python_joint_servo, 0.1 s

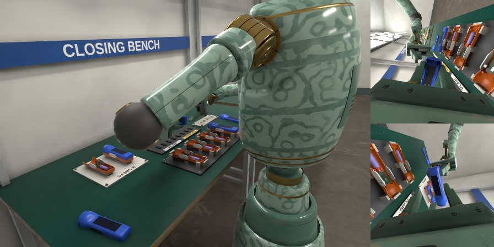R joints 40 37 -62 109 118 -37 36, 392 30 161, 3 98 -22, 5 22 98, 56. L joints 43 62 -67 109 160 -50 3, 376 121 159, -2 -98 -22, -1 22 -98, 36. Torso joints 318. Base. Camera -137 771 452, 56 -75 -35, -81 -58 -5
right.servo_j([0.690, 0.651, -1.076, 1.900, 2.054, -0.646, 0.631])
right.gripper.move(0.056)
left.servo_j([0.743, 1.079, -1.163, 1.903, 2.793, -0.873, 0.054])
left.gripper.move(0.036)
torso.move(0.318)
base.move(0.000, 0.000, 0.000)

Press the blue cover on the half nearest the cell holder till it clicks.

right.servo_j([0.574, 0.561, -0.931, 1.788, 2.310, -0.785, 0.361])
left.servo_j([0.572, 0.971, -1.009, 1.869, 2.866, -0.918, -0.026])
left.gripper.move(0.028)
